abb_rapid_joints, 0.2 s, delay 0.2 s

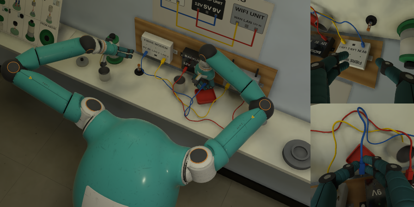R joints 115 51 -61 99 94 -101 -8, 509 -67 124, 7 3 -100, 13 99 4, 5, tips 0 -13 145, 12 9 146, -12 11 146. L joints 95 128 -56 137 101 -38 -50, 469 302 200, 68 -30 -66, 18 95 -24, 53, tips 0 35 145, 12 -35 147, -12 -34 147. Torso joints 367. Base. Camera -583 -409 1567, 51 27 -81, 47 -88 0
T_ROB_R: MoveAbsJ [115.2,50.9,-60.6,99.4,94.1,-101.0,-7.7], vmax, fine, tool0;
T_ROB_R: g_MoveTo 5.2;
T_ROB_R: Set_thumb [0.0,-12.8,144.9];
T_ROB_R: Set_index [11.5,8.6,146.3];
T_ROB_R: Set_middle [-11.5,10.5,146.4];
T_ROB_L: MoveAbsJ [95.1,127.9,-56.0,137.1,101.3,-37.6,-49.6], vmax, fine, tool0;
T_ROB_L: g_MoveTo 52.9;
T_ROB_L: Set_thumb [0.0,35.5,145.3];
T_ROB_L: Set_index [11.5,-34.7,146.6];
T_ROB_L: Set_middle [-11.5,-34.4,146.6];
Set_torso [367.2];
Set_base [0.0,0.0,0.0];

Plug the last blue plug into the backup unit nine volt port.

T_ROB_R: MoveAbsJ [115.9,48.1,-62.2,94.0,93.0,-98.6,-20.1], vmax, fine, tool0;
T_ROB_R: g_MoveTo 0.0;
T_ROB_R: Set_thumb [0.0,11.7,132.8];
T_ROB_R: Set_index [11.5,-9.4,137.7];
T_ROB_R: Set_middle [-11.5,-8.2,137.7];
T_ROB_L: MoveAbsJ [95.3,128.0,-55.9,137.0,101.8,-37.9,-49.9], vmax, fine, tool0;
T_ROB_L: g_MoveTo 52.8;
T_ROB_L: Set_thumb [0.0,35.6,145.3];
T_ROB_L: Set_index [11.5,-34.8,146.6];
T_ROB_L: Set_middle [-11.5,-33.9,146.5];
Set_torso [365.8];
Set_base [0.2,0.0,0.0];
